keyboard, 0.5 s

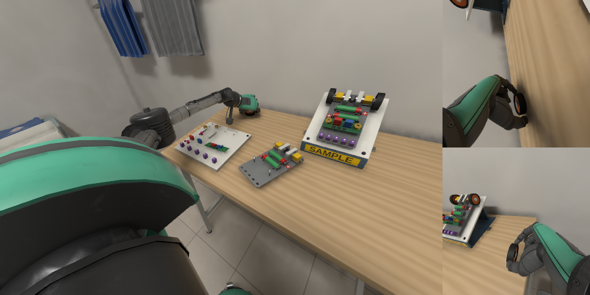R 532 323 184, -56 70 44, 62 0 78, 27, tips 14 17 124, 15 73 125, 6 46 62, -10 43 56, -22 41 51. L 93 394 740, 8 71 70, -99 0 11, 39, tips 15 -10 125, 15 -83 125, 7 -44 74, -10 -40 66, -22 -40 59. Base. Head 52 33. Camera 1259, -9 63 77, 99 14 0

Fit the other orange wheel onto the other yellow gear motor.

R> x15 L> x22 thumb 0 -11 0 index 1 13 -1 middle 0 0 -1 little 0 0 -1
